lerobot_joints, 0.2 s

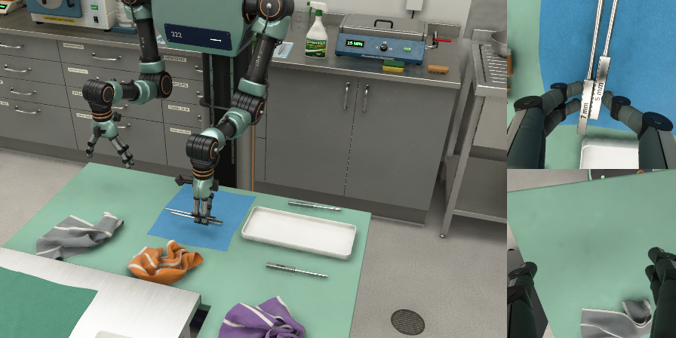R joints 0 -9 115 -10 -114 -94, 399 -204 958, 0 0 -100, 0 100 0, 126, tips 0 -75 146, 12 74 147, -12 74 147. L joints 15 -9 85 -8 -100 7, 500 179 903, 0 -1 -100, -99 -10 0, 20, tips 0 20 145, 12 -17 146, -12 -19 146. Torso joints 860. Base. Camera 1621 732 1884, -79 -28 -55, -35 94 1
{"right_j1.pos": -0.5, "right_j2.pos": -8.9, "right_j3.pos": 114.6, "right_j4.pos": -9.7, "right_j5.pos": -113.8, "right_j6.pos": -94.0, "right_grip.pos": 100, "right_thumb_x.pos": 0.0, "right_thumb_y.pos": -74.9, "right_thumb_z.pos": 145.6, "right_index_x.pos": 11.5, "right_index_y.pos": 73.6, "right_index_z.pos": 146.7, "right_middle_x.pos": -11.5, "right_middle_y.pos": 73.6, "right_middle_z.pos": 146.7, "left_j1.pos": 15.1, "left_j2.pos": -8.7, "left_j3.pos": 85.0, "left_j4.pos": -8.3, "left_j5.pos": -99.8, "left_j6.pos": 6.7, "left_grip.pos": 16, "left_thumb_x.pos": 0.0, "left_thumb_y.pos": 19.6, "left_thumb_z.pos": 145.2, "left_index_x.pos": 11.5, "left_index_y.pos": -16.7, "left_index_z.pos": 146.2, "left_middle_x.pos": -11.5, "left_middle_y.pos": -18.9, "left_middle_z.pos": 145.9, "t1.pos": 860.5, "forward.pos": 0.0, "left.pos": 0.0, "turn_left.pos": 0.0}

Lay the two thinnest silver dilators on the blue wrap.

{"right_j1.pos": -0.5, "right_j2.pos": -8.9, "right_j3.pos": 114.5, "right_j4.pos": -9.7, "right_j5.pos": -113.7, "right_j6.pos": -94.0, "right_grip.pos": 100, "right_thumb_x.pos": 0.0, "right_thumb_y.pos": -74.9, "right_thumb_z.pos": 145.6, "right_index_x.pos": 11.5, "right_index_y.pos": 73.6, "right_index_z.pos": 146.8, "right_middle_x.pos": -11.5, "right_middle_y.pos": 73.6, "right_middle_z.pos": 146.8, "left_j1.pos": 12.4, "left_j2.pos": -8.2, "left_j3.pos": 87.0, "left_j4.pos": -7.8, "left_j5.pos": -99.1, "left_j6.pos": 7.6, "left_grip.pos": 4, "left_thumb_x.pos": 0.0, "left_thumb_y.pos": -0.7, "left_thumb_z.pos": 136.9, "left_index_x.pos": 11.5, "left_index_y.pos": 0.0, "left_index_z.pos": 139.4, "left_middle_x.pos": -11.5, "left_middle_y.pos": -2.1, "left_middle_z.pos": 139.1, "t1.pos": 860.5, "forward.pos": 0.1, "left.pos": 0.2, "turn_left.pos": 0.0}
